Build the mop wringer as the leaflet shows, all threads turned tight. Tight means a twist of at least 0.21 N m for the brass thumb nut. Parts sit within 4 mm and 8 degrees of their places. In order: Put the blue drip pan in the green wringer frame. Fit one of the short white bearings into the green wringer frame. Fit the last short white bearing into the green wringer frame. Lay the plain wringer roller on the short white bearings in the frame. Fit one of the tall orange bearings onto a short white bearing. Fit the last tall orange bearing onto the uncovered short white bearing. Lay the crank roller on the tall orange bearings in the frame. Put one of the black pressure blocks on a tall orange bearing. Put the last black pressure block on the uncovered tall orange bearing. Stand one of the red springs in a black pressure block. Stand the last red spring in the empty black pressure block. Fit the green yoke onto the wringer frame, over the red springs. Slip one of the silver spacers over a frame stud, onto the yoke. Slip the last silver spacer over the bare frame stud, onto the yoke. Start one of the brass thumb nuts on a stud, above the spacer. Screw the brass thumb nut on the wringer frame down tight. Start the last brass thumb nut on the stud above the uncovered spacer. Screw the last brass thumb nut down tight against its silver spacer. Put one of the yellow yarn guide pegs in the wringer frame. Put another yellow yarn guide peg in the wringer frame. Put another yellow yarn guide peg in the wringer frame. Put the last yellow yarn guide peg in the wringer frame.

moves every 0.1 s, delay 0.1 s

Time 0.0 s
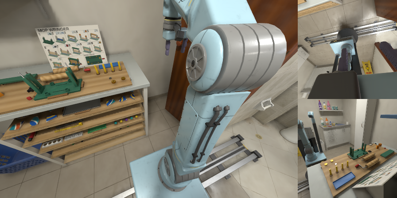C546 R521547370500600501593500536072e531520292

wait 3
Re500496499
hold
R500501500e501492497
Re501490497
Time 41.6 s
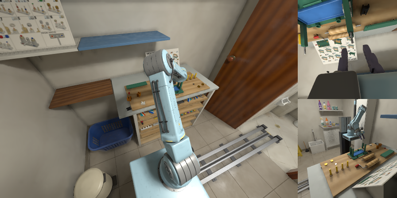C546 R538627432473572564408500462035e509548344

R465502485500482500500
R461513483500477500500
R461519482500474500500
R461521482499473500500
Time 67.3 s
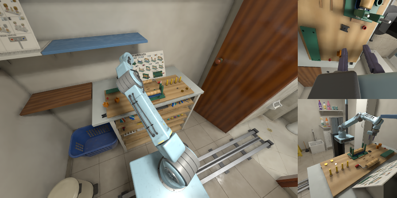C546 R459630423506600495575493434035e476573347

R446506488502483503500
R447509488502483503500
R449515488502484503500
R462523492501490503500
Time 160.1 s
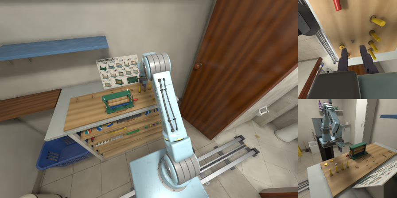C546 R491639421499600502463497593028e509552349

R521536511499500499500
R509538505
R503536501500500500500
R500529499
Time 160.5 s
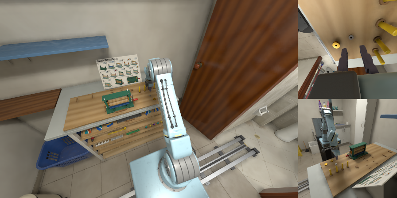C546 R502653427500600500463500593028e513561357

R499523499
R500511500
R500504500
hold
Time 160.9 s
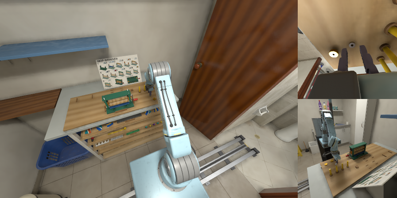C546 R502663427500600500463500593028e512566360

hold
hold
R503508501
R505515501
R504517503
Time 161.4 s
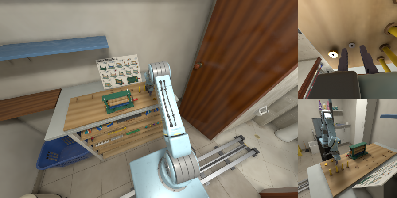C546 R502664427500600500463500593028e513567361

R500513503
R499507502
hold
hold
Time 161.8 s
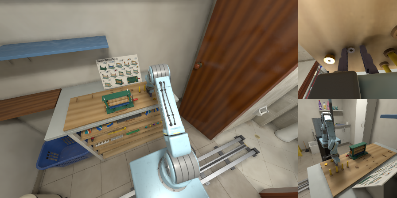C546 R503670428500600500463500593028e513570363

R500500500500500500472
hold
hold
hold
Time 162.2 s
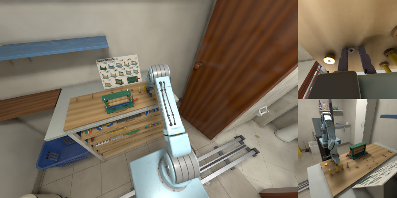C546 R503670428500600500463500593021e513570363

hold
hold
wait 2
R500488500
R499475500
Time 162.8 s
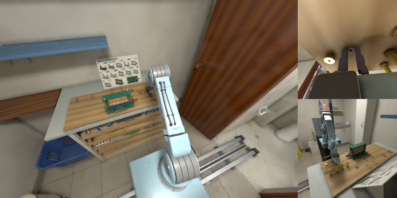C546 R503670428500600500463500593017e513570363

R494462498
R489457497
R481454494e490478481
R475459491e486481481
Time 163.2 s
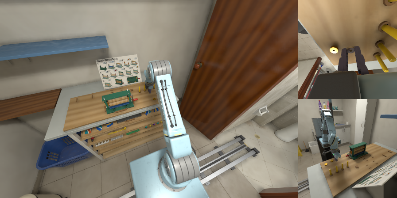C546 R500655427500600500463500593017e513562358

R466463489
R463469487
R459476486
R456480485
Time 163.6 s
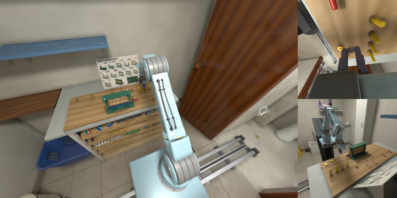C546 R487639422500600500463500593017e506555350

R455483484
R455484484
R457487485
R460492486
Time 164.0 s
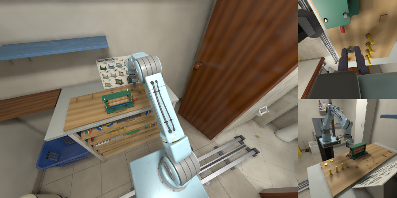C546 R467630415500600500463500593017e498553344

R470499490
R482505494
R493505498
hold
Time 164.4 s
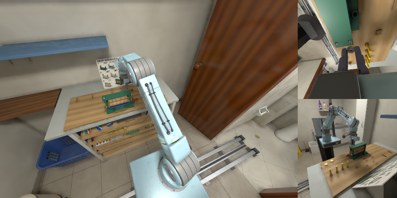C546 R455629410500600500463500593017e492554342

R500501500
hold
hold
hold
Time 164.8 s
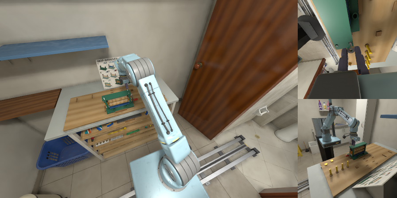C546 R454630410500600500463500593017e491554342

R500501500
R501502500501500500500
R501504500
R501505500
R500506500
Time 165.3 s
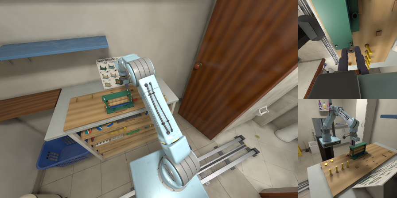C546 R454631410500600501463499593017e491554342

R500506500
R500506500
R500506500
R500506500
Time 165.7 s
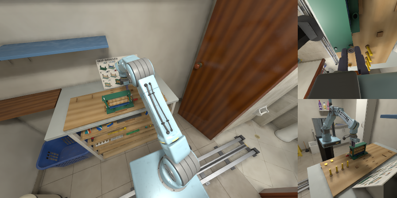C546 R454634410500600501463499593017e491555343

R500505500
R500505500
R500505500
R500504500
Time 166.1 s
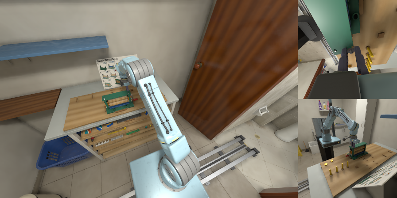C546 R454636410500600501463499593017e491556343

hold
hold
R500500500500500500510
R500500500500500500508
hold
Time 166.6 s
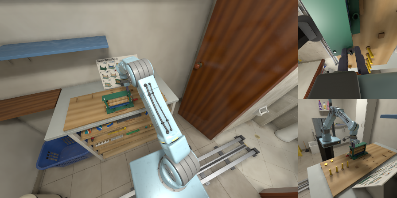C546 R454637410500600501463499593017e491556343

hold
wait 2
R500500499
R501497498
R503488498e500494495
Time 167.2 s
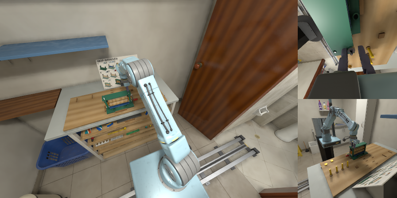C546 R454637410500600501463499593025e491556343

R507481500
R520485504
R535495508499500500503
R545505510
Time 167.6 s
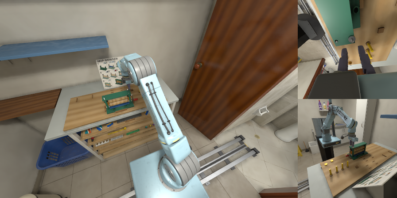C546 R461631411500600501463499593025e493553342

R547513510
R549518510
R550519510
R550520510
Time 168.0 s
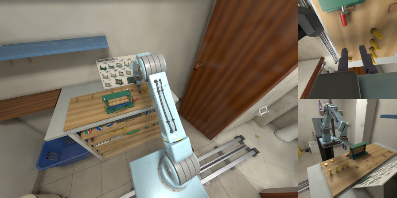C546 R481637415500600500463500593028e503551345

R549520510e520504511
R549520510
R549520510
R550520510
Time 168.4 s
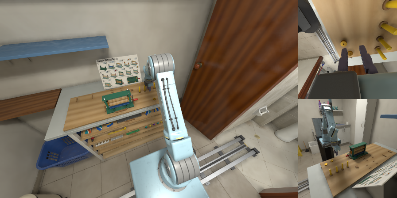C546 R503646420500600500463500593028e512553350

R548519510
R548520510
R548521510
R545522509
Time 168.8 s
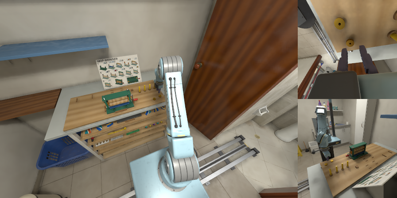C546 R524655425500600500463500593028e524557356

R541523509
R528521506e514516511
R516518503e506513509
R505509501500500500500
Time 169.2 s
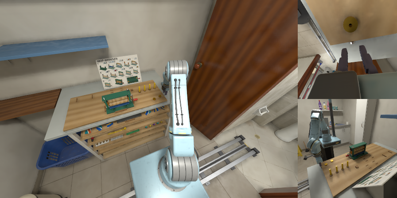C546 R539664428500600500463500593028e533564362

hold
hold
hold
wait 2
R501509502
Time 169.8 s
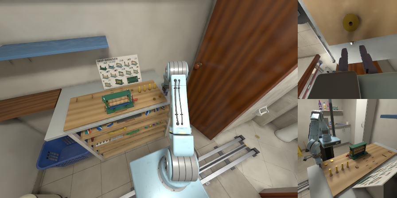C546 R540666428500600500463500593028e534566363

R501518503
R500520504
R499515503
hold
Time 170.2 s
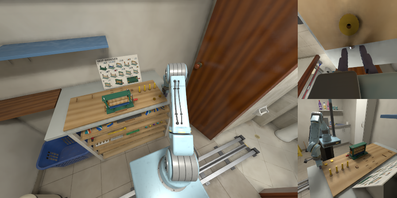C546 R540671429500600500463500593028e534570365

R500503501
hold
R500500500500499500486
hold
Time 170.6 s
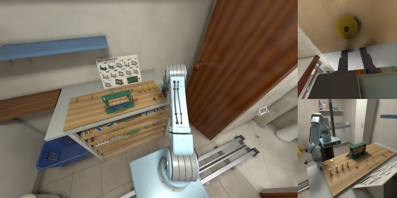C546 R540673430500600500463500593028e534572367

hold
hold
R500500500500500500496
hold
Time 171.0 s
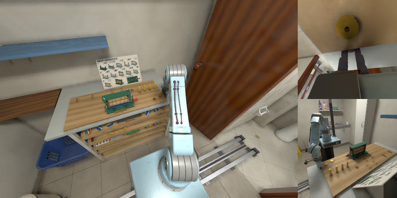C546 R540673430500600500462500593016e534572366

hold
R499487500500499499500
R497474500501498497500
R488471500504492492500
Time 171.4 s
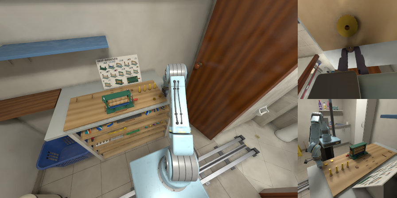C546 R540670430501600500462500592016e534570366

R478476500507486486500
R470483501509483483500
R466490501511482483500
R466498501512482483500
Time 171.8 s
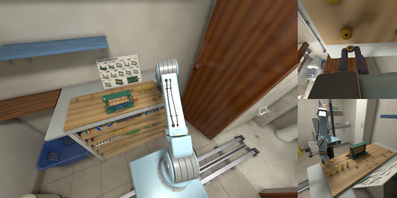C546 R530660430520597514444500583016e521562360

R464501501513482484500
R463502502515482485500
R462503502516482486500
R463505501515482487500
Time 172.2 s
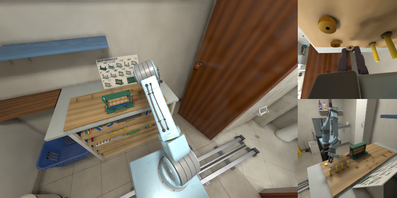C546 R514661430534585541424499565016e496562352

R465507501515484489500
R473509501511489493500
R482511501505494497500
R494508501
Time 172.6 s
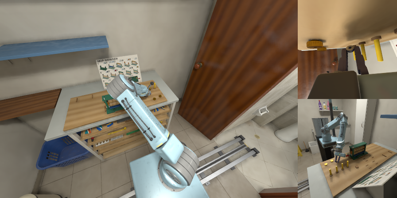C546 R501664431534571562412500548016e469573340

R498504500501500500500
hold
hold
hold
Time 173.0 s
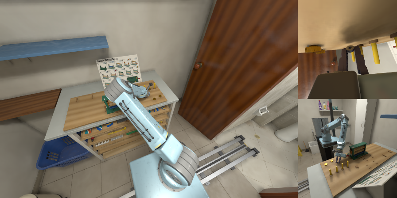C546 R499666431533570563412500547016e465577339

R501502500
R501504500
R500505500
R500504500
